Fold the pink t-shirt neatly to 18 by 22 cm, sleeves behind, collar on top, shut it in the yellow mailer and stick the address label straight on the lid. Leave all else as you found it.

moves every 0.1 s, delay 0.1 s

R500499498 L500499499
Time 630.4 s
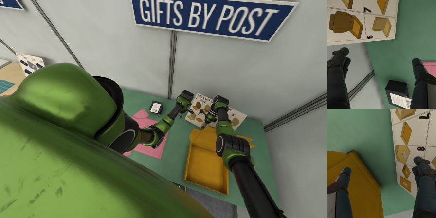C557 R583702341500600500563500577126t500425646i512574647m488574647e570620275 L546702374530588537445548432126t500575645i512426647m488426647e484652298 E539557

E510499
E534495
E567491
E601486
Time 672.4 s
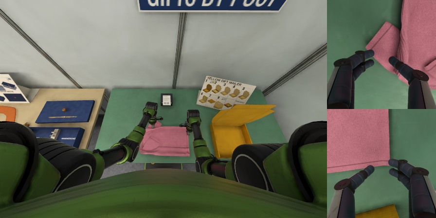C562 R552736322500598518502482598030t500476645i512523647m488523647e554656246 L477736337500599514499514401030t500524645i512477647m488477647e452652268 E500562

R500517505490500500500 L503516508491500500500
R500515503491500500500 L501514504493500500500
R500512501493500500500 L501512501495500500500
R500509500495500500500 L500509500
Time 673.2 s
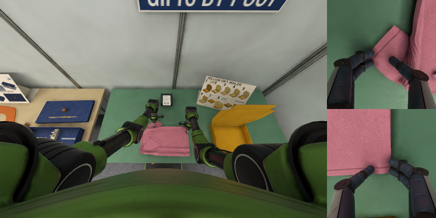C562 R552745324500600501502499600029t500477645i512523647m488523647e554654262 L479744341500600501499501400030t500524645i512477647m488477647e458644287 E500562

hold
Rt500498501
hold
hold
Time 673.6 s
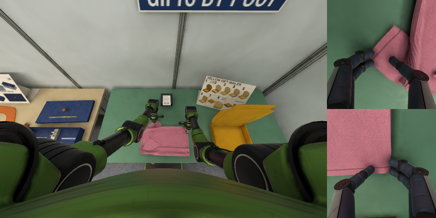C562 R552745325500600500502500600029t500477645i512523647m488523647e554654264 L479745341500600500499500400030t500524645i512477646m488478647e458643288 E500562

R500502499t500501500i500498499m500498499 Lt500498500i500501500m500502500
Rt500507498i500494498m500494498 Lt500492497i500506498m500506498
Rt500512496i500490497m500490497 Lt500486495i500510497m500511497
Rt500512496i500490497m500490497 Lt500486495i500510497m500511497
Rt500507498i500494499m500494499 Lt500493498i500506499m500506498
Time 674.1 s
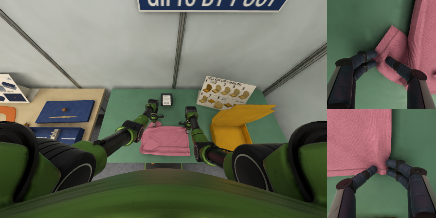C562 R552745325500600500502500600014t500485642i512516644m488516644e554654264 L479745341500600500499500400013t500514642i512484644m488485644e458643288 E500562

Rt500501501i500498501m500498501 L500500498t500499501i500501501m500501500
Rt500498502i500501501m500501501 Lt500502502m500499501
Rt500497502i500501501m500501501 Lt500503502i500498502m500498502
Rt500497502i500501501m500501501 Lt500506503i500496502m500496502
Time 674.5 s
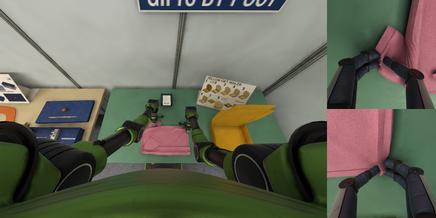C562 R552745324500600500502500600008t500488642i512513645m488513645e554654263 L479745341500600500499500400007t500512642i512487644m488488644e458643288 E500562

Rt500499501i500500501m500500501 Li500496502
Lt500500501i500499501m500499501
Rt500499501 Lt500496499i500502500m500503500
Rt500498501
Rt500501501i500498500m500498500 Lt500493497i500505499m500506498
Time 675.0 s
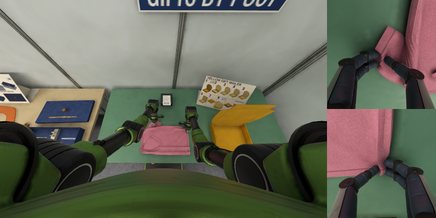C562 R552745325500600500502500600009t500487643i512513646m488513645e554654263 L479745341500600500499500400010t500513644i512486645m488486645e458643288 E500562

Rt500505499i500495499m500495499 Lt500491496i500507498m500507497
Rt500511495i500490496m500490496 Lt500487494i500511496m500511496
Rt500515493i500487495m500487495 Lt500487494i500511496m500511496
Rt500516492i500486494m500486494 Lt500486493i500512495m500513495
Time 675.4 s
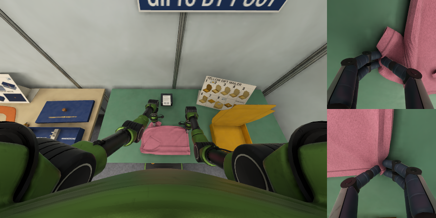C562 R552745324500600500502500600000t500492642i512509645m488509644e554654263 L479745341500600500499500400000t500507641i512492644m488491644e458643288 E500562

Ri500486494 Lt500485492i500512495
Rt500515493m500488495 Lm500513494
Rt500515492
Ri500485494
Rt500515492i500485493m500487494
hold
Rt500516492
hold
hold
Rt500516491i500485493
hold
R499500499
R499500498
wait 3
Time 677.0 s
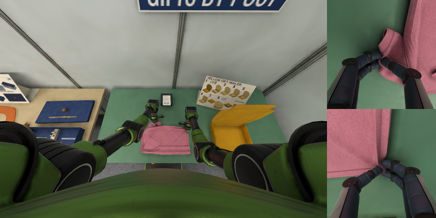C562 R552745324500600500502500600000t500495642i512508645m488506644e554654263 L479745341500600500499500400000t500506641i512493643m488492644e458643288 E500562

R500499499 L499499499
L499498499
R500498499501500500500 L499496499501500500500
R500497499503500500500 L499494499502500500500
R500496498504500500500 L499491498503500500500
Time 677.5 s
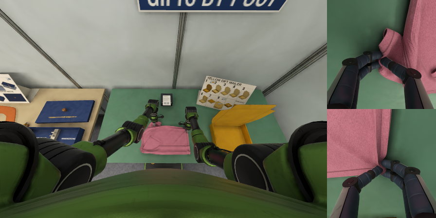C562 R552745324500600500502500600000t500495642i512508645m488506644e553654262 L479745340500600501499501400000t500506641i512493643m488492644e457643287 E500562

R500495497505500500500 L499488496504500500500m500513494
R499494497506500500500 L499485495505500500500
R499494496506500500500 L498483494506500500500i500512495
R499493495508500500500 L497480492507500500500
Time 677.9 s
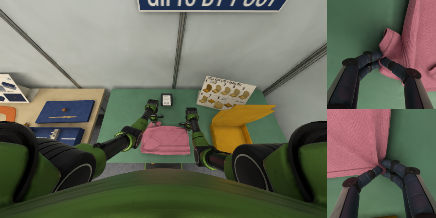C562 R552744324500600506502494600000t500495642i512508645m488506644e554655258 L479741340500600505499505400000t500506641i512493643m488492644e456647281 E500562

R500492494509500500500 L497478489509500500500
R500491492511500499500 L496477484512500500500
R500491490511500499500 L496476479514500500500
R500491488512500499500 L495476474515500500500
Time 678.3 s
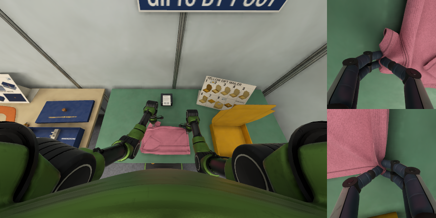C562 R552741322500599515502485599000t500495642i512508645m488506644e554656250 L478735337500599515499515401000t500506641i512493644m488492644e453652269 E500562

R500491488512500500500 L495477472515500500500
R500493488512500500500 L495481470514500500500
R499494488512500500500i500484493 L496485469514500500500
R499496488512500500500 L496488467513500500500
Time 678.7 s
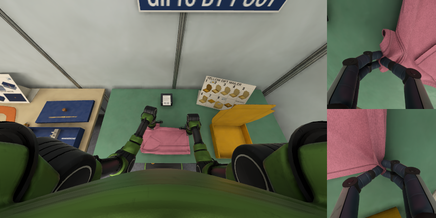C562 R552739320501596527502473596000t500495642i512508645m488506644e554656240 L476728329500595530499530405000t500506641i512493644m488492644e447656252 E500562

R500496487512500500500m500486494 L496491466512500499500
R500497486512500500500 L496493464511500499500
R500498486512500500500 L497495464510500500500
R500499487511500500500i500484492 L497498464509500500500
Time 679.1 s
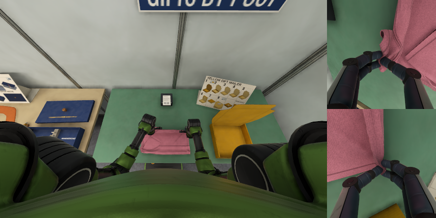C562 R552738316501592539502461592000t500495642i512508645m488506644e554655229 L475725319500591542499542409000t500506641i512493644m488492644e441656236 E500562

R500500488510500500500 L498502465508500500500
R500501489508500500500 L498509466508500499500
R500502489507500500500 L499514467507500500500m500514494
R500503490507500500500 L499519468507500500500
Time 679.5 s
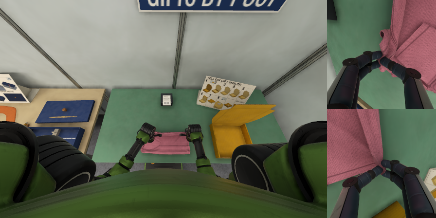C562 R552738313501588548502452588000t500495642i512508645m488506644e555654221 L475726309500587550499550413000t500505641i512493644m488492644e433654225 E500562

R500504489507500500500 L500521469507501500500
R500504490507500500500 L499522471506501499500
R500505490507500500500 L500521473506501499500t500485492
R500505491506500500500 L500519476505500499500
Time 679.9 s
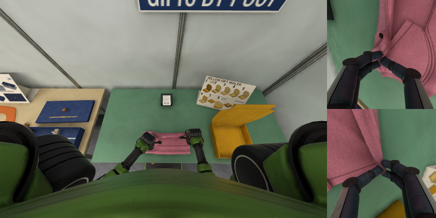C562 R552739310501584554502446584000t500495642i512508645m488506644e555652215 L475732300501583556498556417000t500505641i512493644m488492644e426651219 E500562

R500505492505500500500 L500518478504500500500
R500505493504500500500 L500516481503500500500i500513494
R500504494504500500500 L499514484503500500500
R500504495 L499511487
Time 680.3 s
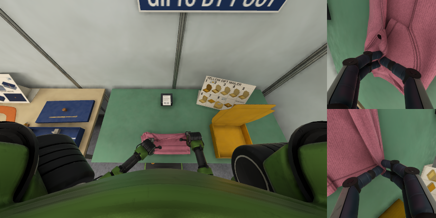C562 R552741308501581559502441581000t500495642i512508645m488506644e556651211 L475738294501580560499560420000t500505641i512493644m488492645e420649218 E500562

R500503496503500500500 L500509491
L500507493501500500500
L500505495
R500501499
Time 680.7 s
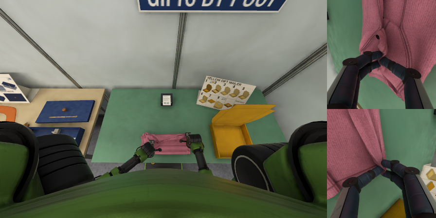C562 R552742307501579561502439579000t500495642i512508645m488506644e556650209 L475741291501579561499561421000t500505641i512493644m488492645e417649219 E500562

hold
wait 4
L500500500
L500500501
Rt500515492i500486493m500488494 Lt500487494i500511496m500512495
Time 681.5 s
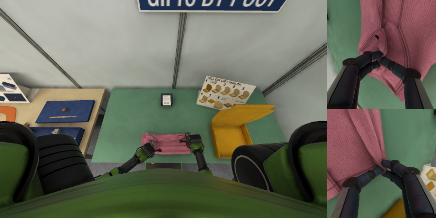C562 R552742307501579561502439579000t500495642i512508645m488506644e556650209 L475741291501579561499561421000t500505641i512493644m488492645e416649219 E500562

R500501499t500507498i500492497m500494498 L500500502t500489495i500509496m500511495
Rt500495502i500503500m500504501 L500500503t500491496i500508497m500509496
R500501498t500491504i500506501m500508502 L500500503t500498500i500503499m500504499
R500501497t500487504i500509501m500511502 Lt500508503i500494501m500495501
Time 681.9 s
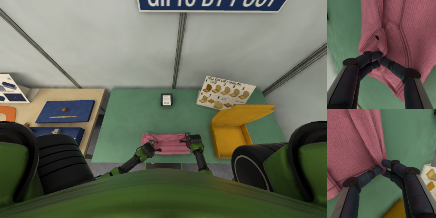C562 R552742307501579561502439579000t500492643i512509646m488508645e556650209 L475741291501579561499561421000t500506642i512492645m488492645e417649219 E500562

R500500497t500490502m500508501 L500500501t500512504i500491502m500492502
R500500496t500493500i500506500m500507500 Lt500515503i500488502m500488501
R500499496 L500499500t500509501i500492501m500492501
R500499496t500494500i500505500m500505500 L500498499t500507500i500493500m500493500
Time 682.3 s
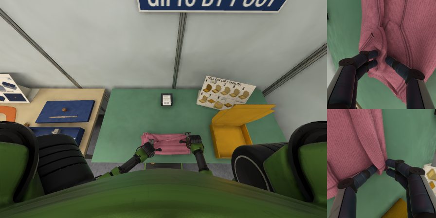C562 R552742306501579561502439579019t500481645i512518646m488518646e556650208 L475741292501579561499561421019t500519645i512483646m488483646e417649219 E500562

R500498495t500494500 L500497499
R500498495t500491500i500506500m500505500 L500496498t500506500i500495500m500495500
R500498494t500492500i500504500 L500496498t500505500
R500498495t500490501i500505500m500505500 L500495498t500507500i500495500m500495500
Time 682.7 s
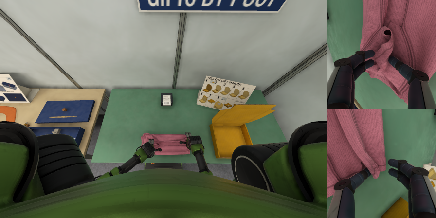C562 R551742304501579561502439579030t500476645i512523647m488523647e557649207 L475740292501579561499561421031t500525645i512477646m488477647e417649219 E500562

R500497494t500491501m500504500 L500495497t500504500m500496500
R500496494t500490501i500504500m500504500 L500494497i500496500m500496500
R500495493498500500500 L500493497498500500500
R501493493497500500500t500492501m500502500 L500490496497500500500t500501500i500498500m500498500
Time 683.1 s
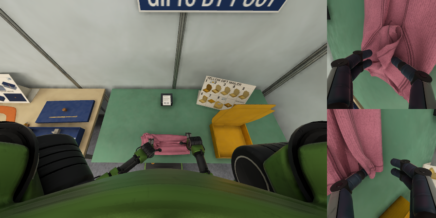C562 R551740303501579561502439579041t500469645i512528647m488528647e557648205 L474739291500579561499561421040t500529645i512472646m488472647e416648219 E500562

R501489493496500500500t500495501 L499486495496500500500
R501485494496500500500i500501500m500501500 L498483494496500500500t500501500i500499500m500499500
R500481494495500500500t500502500m500501500 L498480494495500500500i500499500m500499500
R500480493495500500500t500503499i500497499m500498499 L498479494495500500500t500501500i500499500m500499500
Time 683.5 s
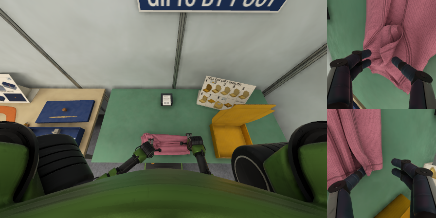C562 R552737301501581558502442581049t500463646i512529647m488529647e557648204 L474735289501581558499558419042t500530645i512471646m488471647e415648217 E500562

R500479493495500500500t500503500i500501500m500501500 L498479495495500500500t500501500i500499500m500499500
R499479493495500500500t500503500i500498500m500498500 L498479497496500500500
R498479494496500500500i500502500m500502500 L498480499496500500500
R496480495497500500500t500502500i500502500m500502500 L497481501496500500500
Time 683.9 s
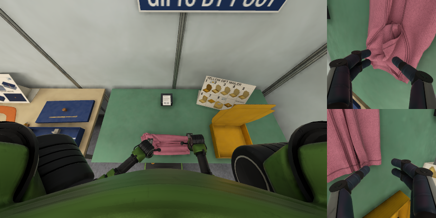C562 R551731298501584554502446584044t500467646i512528646m488528646e557647202 L473728288501584554499554416044t500531645i512470646m488470647e415647215 E500562

R495481496497500500500 L494481502
R493481497497500500500 L491481504497500500500
R491481498497500500500 L487482506497500500500
R489480498497500500500 L484482508
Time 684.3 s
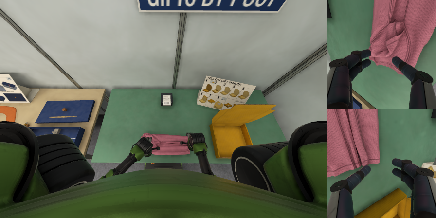C562 R550725297501586551502449586045t500468646i512530646m488530646e558646201 L472723288501586551499551414044t500531645i512470646m488470647e416646212 E500562

R487480498497500500500 L481482509497500501500
R485480499497500500500 L478482511
R484480500497500500500 L475482512497500501500
R483480501497500500500 L473482514
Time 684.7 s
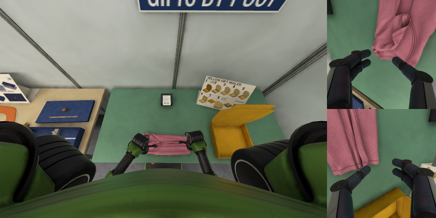C562 R546719297501588548502452588045t500468646i512530646m488530646e562646202 L466717291501588548498548412044t500531645i512470646m488470647e421646208 E500562

R482479501497500500500 L472483515497500500500
R481480501 L472483516
R481481502497499500500 L472485515497499500500
R484484502 L476487513
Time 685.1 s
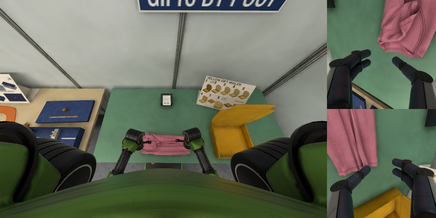C562 R540712297501589546502454589045t500468646i512530646m488530646e566647205 L457712296501589545498546411044t500531645i512470646m488470647e431647204 E500562

R488488502 L482490511
R492492501 L488494507499500501500
hold
hold
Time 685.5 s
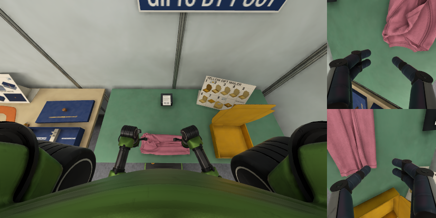C562 R536709297501590544501456590045t500468646i512530646m488530646e568649208 L452709299501590544499544410044t500531645i512470646m488470647e437648205 E500562

L499499500
hold
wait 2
B498502496
B493507485
